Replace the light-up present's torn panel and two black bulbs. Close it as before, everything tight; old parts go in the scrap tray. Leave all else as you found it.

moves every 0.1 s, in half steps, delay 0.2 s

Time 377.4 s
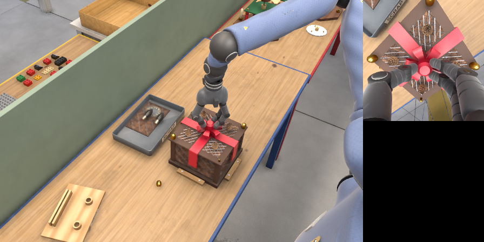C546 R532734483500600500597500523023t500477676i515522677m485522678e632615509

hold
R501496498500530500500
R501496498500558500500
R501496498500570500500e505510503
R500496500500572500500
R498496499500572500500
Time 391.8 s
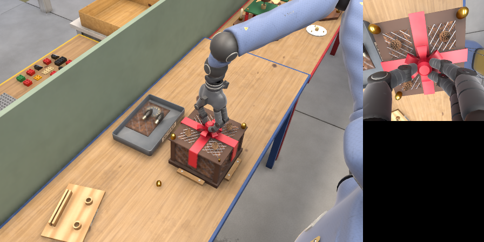C546 R532735483500600500567500426022t500476676i515521678m485520678e632618511

R501496498501538498500
R501496498500538500500
R501496498502538501500
R502496497502538501500
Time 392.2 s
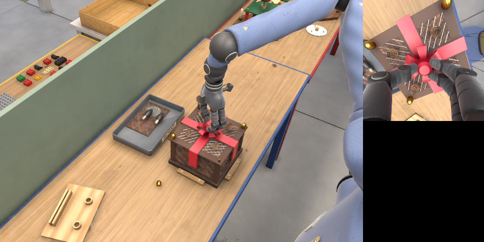C546 R532735483500600499541499409022t500477676i515521678m485521678e633619511

R502496497501538498500e500502503
R501496498501538498500
R501496498501538498500
R502496497500538500500
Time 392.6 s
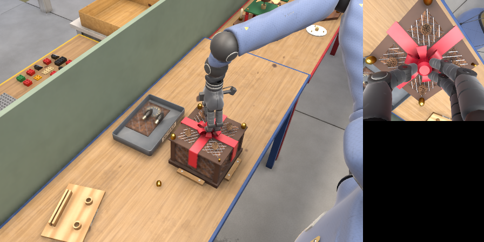C546 R532735483500600500514500401022t500477676i515521678m485521678e633620512

R502496497500538500500e506506502
R502496497502540501500
R502496497503540500500
R502496497501538498500
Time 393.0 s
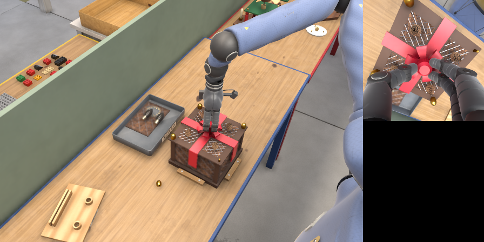C546 R532735484500600499489499401022t500477676i515521678m485521678e633621512

R501496498500538500500
R501496498500530500500
R502496497500520500500e498500499
R501496496501514498500
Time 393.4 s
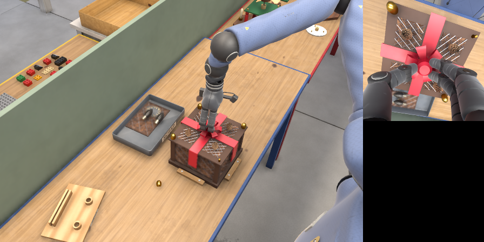C546 R532735484500600500463500407022t500477676i515521678m485521678e634622513

R501496496501514498500
R502494497500514500500
R502494497500516500500
R501496498500516500500
